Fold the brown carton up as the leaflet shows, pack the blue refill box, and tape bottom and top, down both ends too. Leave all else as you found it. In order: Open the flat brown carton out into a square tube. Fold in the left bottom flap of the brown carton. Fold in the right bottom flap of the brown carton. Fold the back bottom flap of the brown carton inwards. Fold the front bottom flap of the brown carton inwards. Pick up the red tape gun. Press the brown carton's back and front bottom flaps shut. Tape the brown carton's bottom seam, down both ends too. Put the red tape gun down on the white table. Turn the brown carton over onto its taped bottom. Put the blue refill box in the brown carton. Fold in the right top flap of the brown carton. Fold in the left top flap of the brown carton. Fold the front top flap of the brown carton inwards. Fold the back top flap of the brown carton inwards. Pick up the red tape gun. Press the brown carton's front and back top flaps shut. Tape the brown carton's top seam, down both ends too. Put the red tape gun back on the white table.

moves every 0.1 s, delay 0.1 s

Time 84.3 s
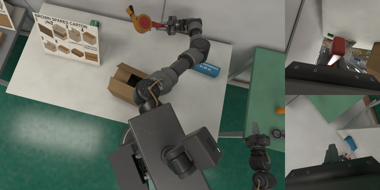C577 R659763272521534592455587479000e629748147 L528776431406527519484515402022e574721356

R500499506497502492500 L526468491508504519500
R500499506496502491500 L526469491509505519500
R500500506496502491500 L526469491509505518500
R501499506497502492500 L526468490509505518500
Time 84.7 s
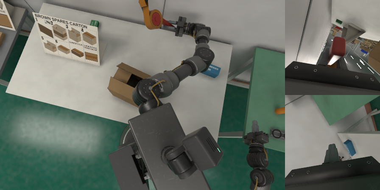C577 R659763275528535589464590475000e630749150 L537765427404502526475521405022e578727347

R500499506497502492500 L526468491508505518500
R500499506496502492500 L526468491508505518500
R500498506496502492500 L525469491509505518500
R500498506496502492500 L525470491509505518500
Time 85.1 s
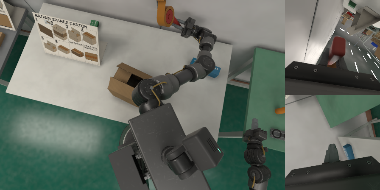C577 R659762277534536587474592472000e630750154 L548752424408475531463524410022e580733340

R501499506496502492500 L524471492508505519500
R501498506497502492500 L523472493508505518500
R500498506497502492500 L523473494508505518500
R500499506496502492500 L523473494508505518500
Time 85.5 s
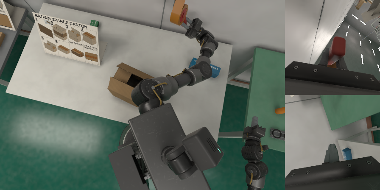C577 R659762280541536584484593468000e630751157 L559741421421448533451523416022e577741336

R500498506496501492500 L522475494508505518500
R501497506496501492500 L522476495508505518500
R501498506496502492500 L522476495508505518500
R500498506496502492500 L522477495508504518500
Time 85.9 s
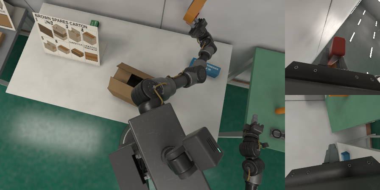C577 R660761283546536581494593463000e630753162 L568731419440426530440517422022e572749336

R500498506495502492500 L521478495508504518500
R501497506495501492500 L522479496508505518500
R501497506496501492500 L522480495507505517500
R501497505496501492500 L522481495508504517500
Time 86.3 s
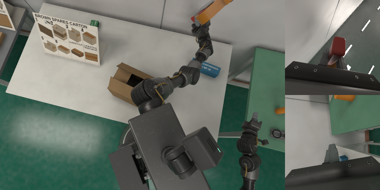C577 R660760285552535578504590457000e630754166 L578723417463410524432509428022e565755338

R501497505495501492500 L523481494508504517500
R501496506495501493500 L523482494508504517500
R501497506494502493500 L523483493508504517500
R501496506494501493500 L522483492509504517500
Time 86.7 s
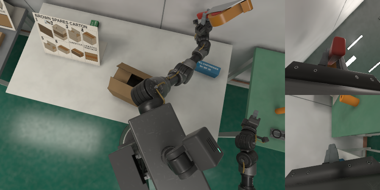C577 R660759288557535574512586450000e631754170 L588716414488402513427500432022e557759343

R500496506495501493500 L523483491509504516500
R500496505495501493500 L524482491509504516500
R500496506494501493500 L524483490509505516500
R501495506493501493500 L524482489509505516500
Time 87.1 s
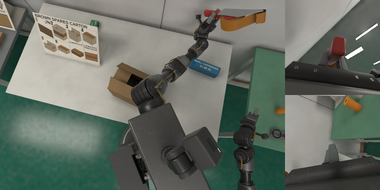C577 R661758290561535571520580443000e632753175 L599710409514401499424490435022e547760351

R500496506493501494500 L524482489509505516500
R500495506494501494500 L525481489509505516500
R500496507493501494500 L525481488509505516500
R500495507493501494500 L525480487509505516500
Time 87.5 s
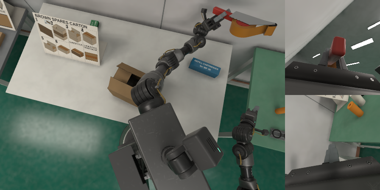C577 R661756293565536566526572435000e634750181 L610705404536408484423481439022e537756362

R499495507493501495500 L525479488509505516500
R499495506493501495500 L524478488508505516500
R500495505492501495500 L524478489507504517500
R500494506493502495500 L524477489506503518500
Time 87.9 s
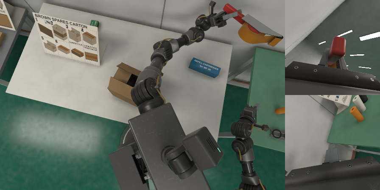C577 R661754297570538561531561427000e637745187 L622697398559426468427468440022e528744374

R500495506493502495500 L522478490506502518500
R500495506493502495500 L521479490506501518500
R499495505492502495500 L519481491505500518500
R500494505492502495500 L517481491505499518500
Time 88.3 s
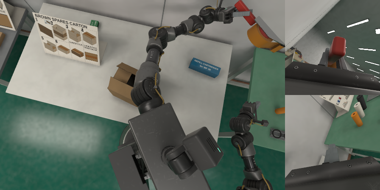C577 R661752299574538556532552421000e639739193 L631692394574444462435457438022e520728384

R500494505492502495500 L515483490504499518500
R500494504493502495500 L513484490504499518500
R499494505493502496500 L511486488504498518500
R500494505492502496500 L509486487504498518500
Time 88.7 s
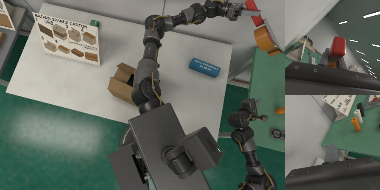C577 R661750301578539550534541415000e640735200 L637688390587470460450446433022e515713389

R500494504492503495500 L507488485504498518500
R500493504493503495500 L506488484504498518500
R500494504493502496500 L506490482504497518500
R500493504492502496500 L506491481504497519500
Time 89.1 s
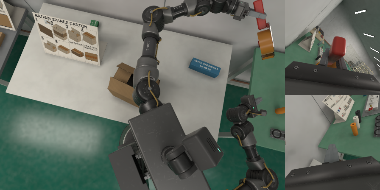C577 R661748303582538543533530410000e640732206 L640686384592498462468440427022e514700391

R500493504492502496500 L505492479503497518500
R499493505492502495500 L504491479503496518500
R499494505493502496500 L503493479504495518500
R499494505492502496500 L502490480505494517500
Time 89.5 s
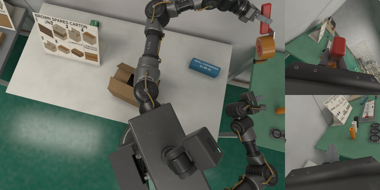C577 R661745305586537536532517407000e639729212 L642684376591526468490440421022e520688390

R499494504492502496500 L500488481505493517500
R498494504492502496500 L498486483506491516500
R498494504492502497500 L495483486507490514500
R498494504492502497500 L493483489507489512500
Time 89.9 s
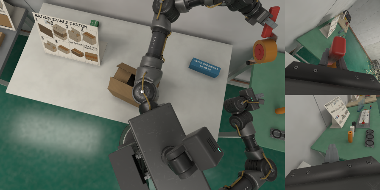C577 R661743307588536529530505405000e637727218 L642679369585550483513449415022e529673386

L494487494505493507500
hold
hold
L500498501498500499500
